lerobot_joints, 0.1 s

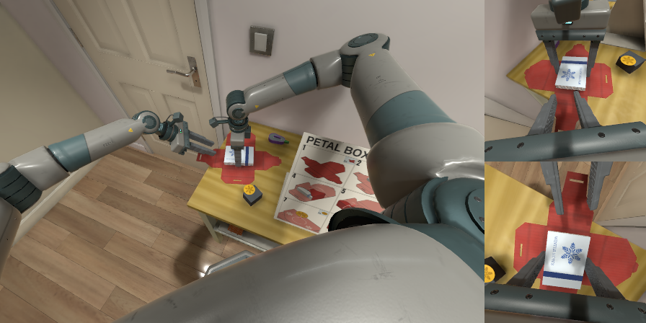R joints 87 37 -113 107 -101 67 8, 556 -191 29, 0 0 -100, 91 -42 0, 87. L joints 70 23 -90 85 -74 47 -52, 604 -88 67, -11 -70 -71, -99 15 0, 40. Torso joints 705. Base. Head -22 55. Camera 123 -28 656, 52 -21 -83, -38 -93 0
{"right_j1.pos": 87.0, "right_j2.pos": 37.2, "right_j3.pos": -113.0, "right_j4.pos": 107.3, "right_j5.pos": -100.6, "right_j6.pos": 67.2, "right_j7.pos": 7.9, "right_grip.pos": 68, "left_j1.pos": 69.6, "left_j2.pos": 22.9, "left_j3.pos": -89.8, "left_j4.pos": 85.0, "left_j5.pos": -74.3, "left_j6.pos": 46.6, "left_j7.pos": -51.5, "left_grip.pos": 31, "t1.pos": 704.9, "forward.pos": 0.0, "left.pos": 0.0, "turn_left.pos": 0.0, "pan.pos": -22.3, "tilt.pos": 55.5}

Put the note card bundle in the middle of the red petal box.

{"right_j1.pos": 85.9, "right_j2.pos": 36.9, "right_j3.pos": -113.3, "right_j4.pos": 107.0, "right_j5.pos": -101.8, "right_j6.pos": 66.5, "right_j7.pos": 9.1, "right_grip.pos": 64, "left_j1.pos": 69.6, "left_j2.pos": 22.9, "left_j3.pos": -89.8, "left_j4.pos": 85.0, "left_j5.pos": -74.4, "left_j6.pos": 46.6, "left_j7.pos": -51.5, "left_grip.pos": 31, "t1.pos": 705.0, "forward.pos": 0.0, "left.pos": 0.0, "turn_left.pos": 0.0, "pan.pos": -22.2, "tilt.pos": 55.3}
